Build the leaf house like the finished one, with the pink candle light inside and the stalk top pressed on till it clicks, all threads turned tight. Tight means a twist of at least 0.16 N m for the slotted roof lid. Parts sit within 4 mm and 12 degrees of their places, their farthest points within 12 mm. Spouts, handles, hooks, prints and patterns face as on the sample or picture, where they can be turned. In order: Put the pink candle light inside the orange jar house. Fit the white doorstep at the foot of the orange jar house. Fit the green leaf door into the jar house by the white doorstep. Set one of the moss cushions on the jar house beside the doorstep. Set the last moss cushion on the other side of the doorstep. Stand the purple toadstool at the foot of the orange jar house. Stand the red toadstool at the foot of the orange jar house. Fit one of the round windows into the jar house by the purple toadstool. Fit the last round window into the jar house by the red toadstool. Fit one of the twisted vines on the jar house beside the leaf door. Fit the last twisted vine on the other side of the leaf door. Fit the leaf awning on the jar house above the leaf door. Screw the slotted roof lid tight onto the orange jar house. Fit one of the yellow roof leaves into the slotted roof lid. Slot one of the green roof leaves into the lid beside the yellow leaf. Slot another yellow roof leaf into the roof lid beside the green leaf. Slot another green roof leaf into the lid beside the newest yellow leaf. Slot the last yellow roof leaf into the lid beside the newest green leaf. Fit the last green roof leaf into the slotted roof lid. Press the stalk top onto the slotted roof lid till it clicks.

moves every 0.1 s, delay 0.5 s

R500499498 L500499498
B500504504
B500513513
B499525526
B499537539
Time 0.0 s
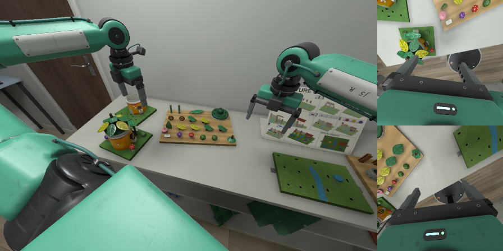C544 R567587340500600500579500438110e619545263 L447578365500600499579500438110e370526313 E538543

B498547549
B498554555
R499499499 B497558560
B497559562
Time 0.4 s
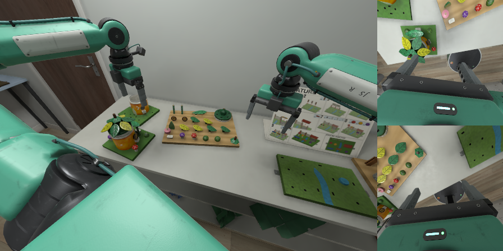C544 R566587340499600501579501438110e617545264 L447577365499600499579500438110e368526314 E538543

B496558561
B497553555
B498545548
B499535538
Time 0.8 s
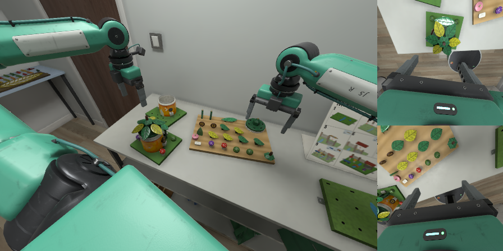C544 R567587340500600500579500438110e619545263 L447578364500600499579500438110e370526312 E538543

B499524526
B500512513
B502507508
B506513516
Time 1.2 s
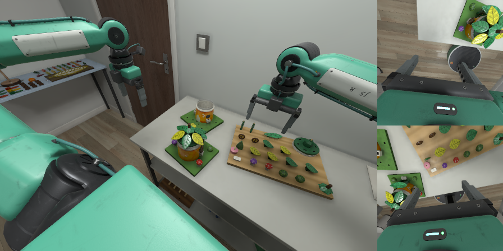C544 R567587339500600500579500438110e621545262 L448578364500600499579499438110e371526312 E538543

B511525530
B516538543
B520547553
B522553560
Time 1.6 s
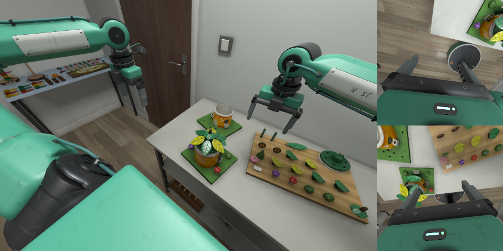C544 R568587339500600500579500438110e621545262 L448578364500600499578499438110e372526313 E538543

B523556565
B522556564
B521553561
B518546554
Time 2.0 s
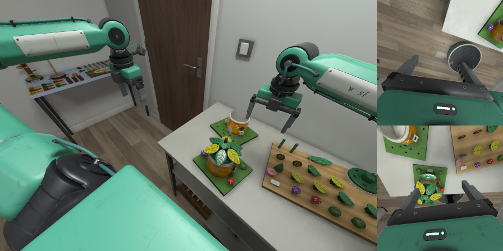C544 R567587340500600500579500438110e619545264 L447578365499600499579500438110e370526313 E538543

B515538545
B512528533
B507515519
hold
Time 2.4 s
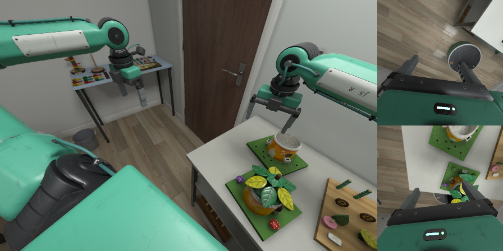C544 R567587340500600500579500438110e620545263 L447578364500600499579499438110e370526312 E538543

hold
hold
hold
hold
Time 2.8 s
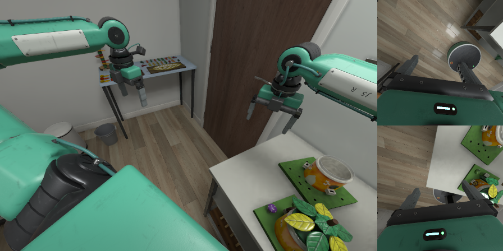C544 R568587339500600500579500438110e621545261 L448578364500600499579499438110e371525311 E538543

hold
hold
hold
R500499498 E495500
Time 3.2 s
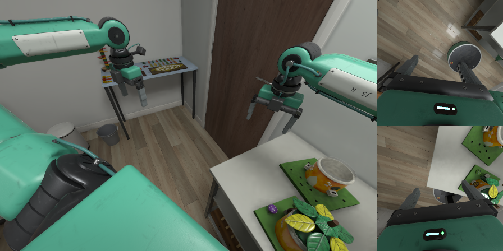C544 R567587340500600500579500438110e619545264 L447578364499600499579500438110e369526314 E538543

E476500
E448500
L500499499 E415499
E386499
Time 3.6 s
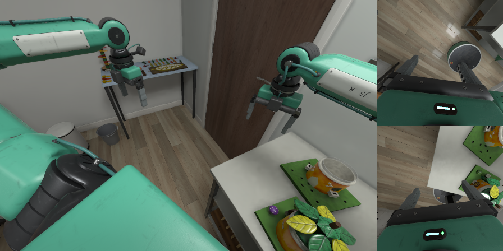C544 R567587340500600500579500438110e619545263 L447578364500600499579500438110e370526313 E538543

E364499
E352499
E349499
R501499499 E358499
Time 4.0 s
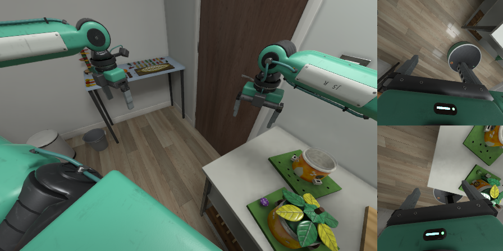C544 R545587351500600500589500454110e611545285 L423578353500600499589500454110e357526288 E527543

E376499
E403499
E437499
hold
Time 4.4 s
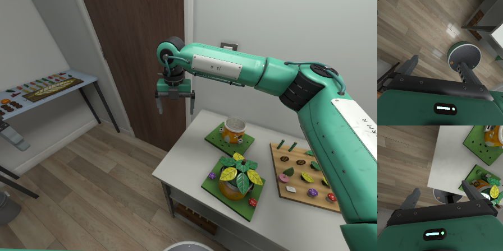C543 R466587355500600500599500514110e557545339 L365578286500600499599500513110e348526195 E492542

hold
hold
hold
hold
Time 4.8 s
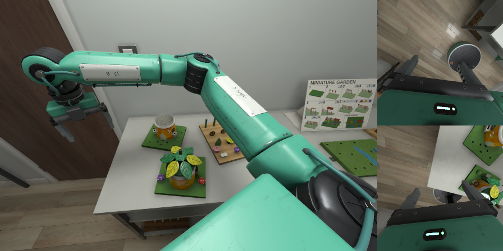C543 R412587326500600500582500557110e501545354 L353578219501600499582500557110e380526130 E465542

hold
R503499500500500500460
R509501502500500500460
R517504506500501500460
R528509511500502500460
R539512514500503500460
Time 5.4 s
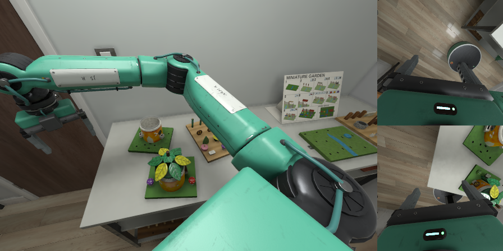C543 R408587322500600500579500561110e495546354 L354578213501600499580500561110e384526125 E462542

R548515517500503500474
R554517520500503500500
R557518521500504500500
R557518521500504500500
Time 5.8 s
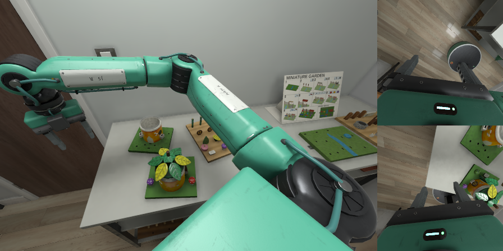C543 R414590325500600500580500560048e502547358 L354578213501600499580500561110e385526125 E462542

R556517520500503500500
R557518520500503499500e560510507
R557518521500504499500e560507502
R557518521500504500500
